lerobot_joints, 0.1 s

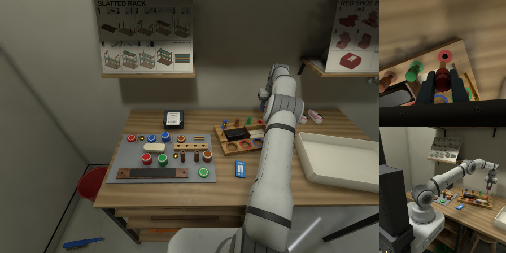R joints 22 64 37 0 79 -17, 754 -277 150, 0 0 -100, -9 -100 0, 22. Torso joints 498. Base. Head 0 44. Camera 7 149 733, 72 0 -69, 0 -100 0
{"j1.pos": 21.7, "j2.pos": 63.9, "j3.pos": 37.4, "j4.pos": 0.0, "j5.pos": 78.6, "j6.pos": -16.6, "grip.pos": 20, "t1.pos": 497.5, "forward.pos": 0.0, "left.pos": 0.0, "turn_left.pos": 0.0, "pan.pos": 0.0, "tilt.pos": 44.0}

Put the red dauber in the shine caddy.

{"j1.pos": 22.1, "j2.pos": 66.0, "j3.pos": 36.0, "j4.pos": 0.0, "j5.pos": 77.9, "j6.pos": -16.8, "grip.pos": 11, "t1.pos": 497.6, "forward.pos": 0.0, "left.pos": 0.0, "turn_left.pos": 0.0, "pan.pos": -0.1, "tilt.pos": 44.0}
